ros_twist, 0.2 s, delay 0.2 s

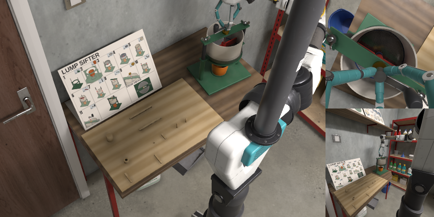R 538 -558 306, 0 1 -100, 14 99 0, 11, tips 0 -12 198, 11 6 198, -10 6 198. Base. Camera -273 545 1543, 44 -40 -81, -67 -74 0

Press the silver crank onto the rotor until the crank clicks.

twist: {linear: {x: 0.000, y: 0.000, z: 0.000}, angular: {x: 0.00, y: 0.00, z: 0.00}}
gripper: {position: 0.000}
thumb: {thumb_x: 0.000, thumb_y: -0.021, thumb_z: 0.011}
index: {index_x: 0.026, index_y: 0.020, index_z: 0.016}
middle: {middle_x: -0.031, middle_y: 0.016, middle_z: 0.016}
cmd_vel: {linear: {x: 0.000, y: 0.000}, angular: {z: 0.00}}
